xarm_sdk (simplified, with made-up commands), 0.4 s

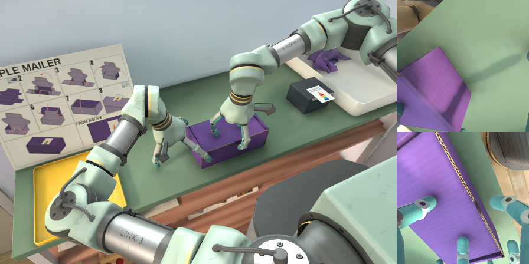R 467 16 90, 9 1 -100, -52 85 -4, 81, tips 0 -50 147, 44 25 147, -39 22 146. L 505 161 49, 0 -38 -93, 0 93 -38, 142, tips 0 95 138, 83 -48 138, -82 -47 138. Base. Camera 22 337 665, 62 -29 -73, -42 -91 0
right.set_servo_cartesian([467.3, 15.9, 90.3, -177.5, 4.7, -148.5])
right.set_gripper_position(483)
right.move_thumb(0.0, -49.9, 146.7)
right.move_index(43.6, 25.4, 146.7)
right.move_middle(-38.8, 22.2, 146.0)
left.set_servo_cartesian([504.8, 161.3, 48.8, -158.0, 0.0, -179.9])
left.set_gripper_position(850)
left.move_thumb(0.0, 95.5, 138.0)
left.move_index(82.8, -47.8, 137.8)
left.move_middle(-82.3, -47.4, 138.2)
base.move(0.0, 0.0, 0.0)

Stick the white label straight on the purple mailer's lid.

right.set_servo_cartesian([469.0, 16.2, 97.0, -177.5, 4.3, -148.5])
right.set_gripper_position(530)
right.move_thumb(0.0, -52.5, 146.7)
right.move_index(44.6, 26.4, 146.7)
right.move_middle(-45.7, 26.2, 146.9)
left.set_servo_cartesian([504.9, 161.4, 48.9, -158.0, 0.0, -179.8])
left.move_thumb(0.0, 95.2, 138.1)
left.move_index(82.0, -47.6, 137.7)
left.move_middle(-82.6, -47.5, 138.0)
base.move(0.0, -0.2, 0.0)
